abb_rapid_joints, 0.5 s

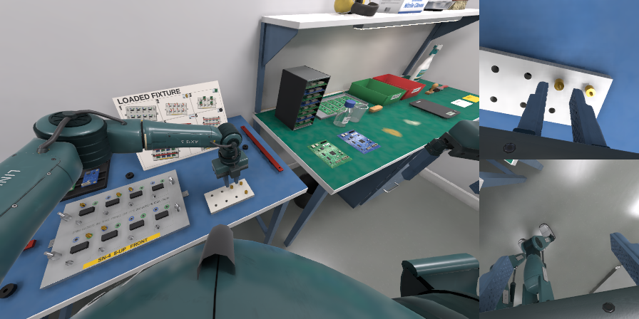R joints 101 103 -79 124 -79 110 -135, 266 -446 269, 0 0 -100, -39 -92 1, 110. L joints 87 8 -107 79 -90 72 -88, 464 -13 53, 0 0 -100, 34 -94 0, 26. Torso joints 454. Base. Camera 110 -8 533, 70 -7 -72, -10 -99 0
T_ROB_R: MoveAbsJ [101.0,103.0,-78.7,124.1,-79.5,109.8,-134.6], vmax, fine, tool0;
T_ROB_R: g_MoveTo 110.0;
T_ROB_L: MoveAbsJ [86.6,7.7,-107.5,79.5,-89.9,71.8,-88.1], vmax, fine, tool0;
T_ROB_L: g_MoveTo 25.7;
Set_torso [453.8];
Set_base [0.0,0.0,0.0];

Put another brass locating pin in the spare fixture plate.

T_ROB_L: MoveAbsJ [84.1,6.9,-108.7,77.2,-91.4,69.9,-88.7], vmax, fine, tool0;
Set_base [-0.2,0.1,0.0];
